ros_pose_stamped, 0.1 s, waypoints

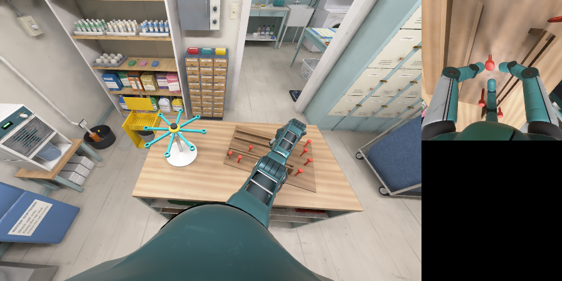R 598 -355 895, 0 0 -100, -92 40 0, 32, tips 0 -25 153, 21 12 153, -21 12 152. Base. Head 3 52. Camera 105 4 1561, 62 4 -79, 6 -100 0
pose: {position: {x: 0.5983, y: -0.3550, z: 0.8951}, orientation: {x: 0.549, y: -0.836, z: 0.000, w: 0.001}}
gripper: {position: 0.0325}
thumb: {thumb_x: 0.0000, thumb_y: -0.0246, thumb_z: 0.1526}
index: {index_x: 0.0210, index_y: 0.0121, index_z: 0.1528}
middle: {middle_x: -0.0215, middle_y: 0.0124, middle_z: 0.1525}
base: {forward: 0.0000, left: 0.0000, turn_left: 0.000}
head: {pan: 0.059, tilt: 0.905}

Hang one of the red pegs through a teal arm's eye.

pose: {position: {x: 0.6033, y: -0.3547, z: 0.8851}, orientation: {x: 0.555, y: -0.832, z: 0.001, w: 0.000}}
gripper: {position: 0.0326}
thumb: {thumb_x: 0.0000, thumb_y: -0.0248, thumb_z: 0.1526}
index: {index_x: 0.0213, index_y: 0.0121, index_z: 0.1529}
middle: {middle_x: -0.0215, middle_y: 0.0123, middle_z: 0.1531}
base: {forward: -0.0001, left: 0.0000, turn_left: 0.000}
head: {pan: 0.044, tilt: 0.904}
